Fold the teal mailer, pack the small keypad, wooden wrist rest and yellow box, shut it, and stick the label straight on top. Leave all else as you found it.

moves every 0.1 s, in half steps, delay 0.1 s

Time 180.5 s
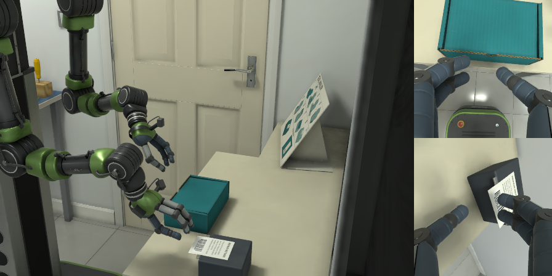C523 R483678505579558481550421465037t500473646i512527647m488526647e369642544 L466666579558579480468500405033t500526645i512476647m488476646e380641666

R488508479463488480500
R489504488472492485500
hold
hold
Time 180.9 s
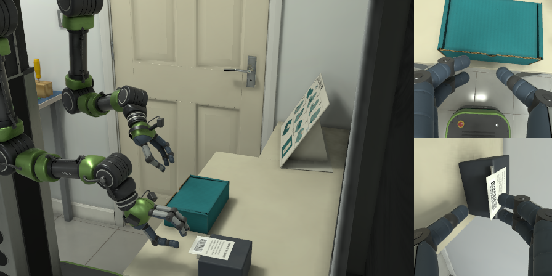C523 R481679501587544476542410486037t500473646i512527647m488526647e361643547 L466666579558579480468500405033t500526645i512476647m488476646e380641666

hold
hold
R525502490t500505500i500495500m500494500
R549506479500502500500
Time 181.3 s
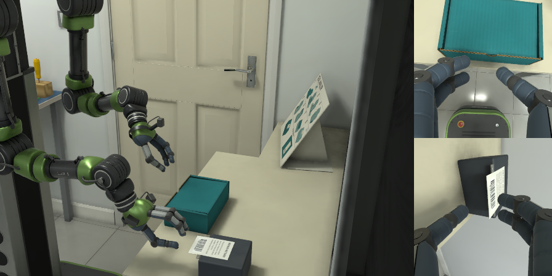C523 R481679501587542475541409489037t500473646i512527647m488526647e360643548 L467666579558579480468500405033t500526645i512476647m488476646e380641666

R561506476t500505500i500495500
R555506480t500503499i500497499m500497499
R533502488t500510497i500492498m500492498
Rt500503499i500498499m500497499
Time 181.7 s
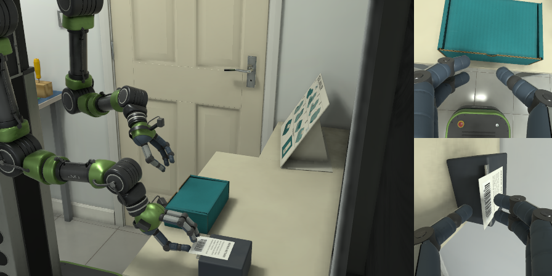C523 R490680497587542474541409488026t500478645i512521647m488521647e369642544 L467666579558579480468500405033t500526645i512476647m488476646e380641666

Rt500506498i500495499m500495499
Rt500496502i500502501m500503501
hold
hold
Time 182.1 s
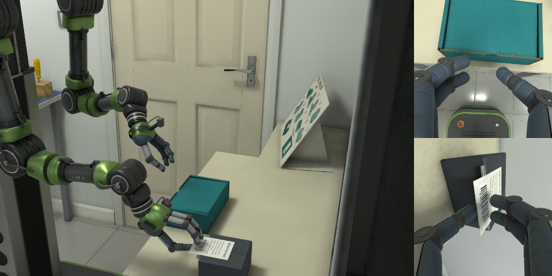C523 R492680497587542474541409488016t500484644i512517645m488516646e371642543 L466666579558579480468500405033t500526645i512476647m488476646e380641666

Rt500504501i500497501m500496501
Rt500505500
Rt500506500i500495500m500495500
R498498501t500506500i500494500m500494500
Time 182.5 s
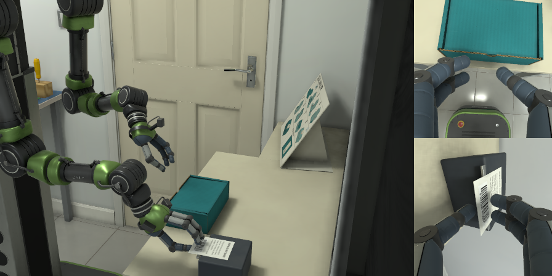C523 R492680497587542474541409488017t500483646i512517647m488516647e371642543 L467666579558579480468500405033t500526645i512476647m488476646e380641666

Rt500505500i500494500m500494500
Rt500506500i500495500m500494500
Rt500506500i500494500m500494500
Rt500505500i500494500m500494500
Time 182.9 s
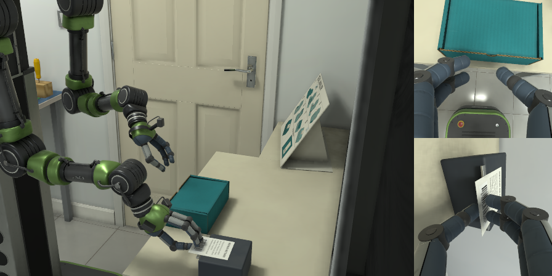C523 R492680497587542474541409488004t500490646i512511647m488510647e371642543 L466666579558579480468500405033t500526645i512476647m488476646e380641666

Rt500502499i500497499m500498499
Rt500505497i500497498m500495497
R497492502t500510494i500494496m500492495
R491478504t500513494i500491496m500489495
